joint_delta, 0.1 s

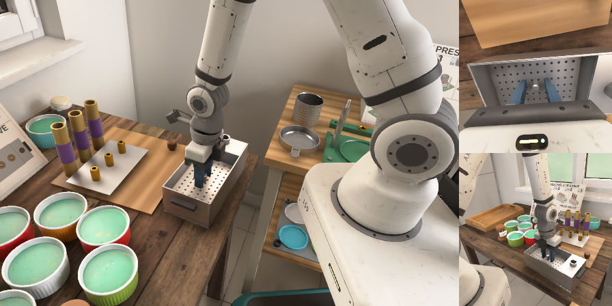R joints 34 36 134 0 10 -6, 368 -208 25, 0 0 -100, -48 -88 0, 37. Torso joints 534. Base. Camera 418 365 561, -15 -77 -62, -99 11 9

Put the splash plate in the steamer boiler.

R500492502500506500500 B500500500
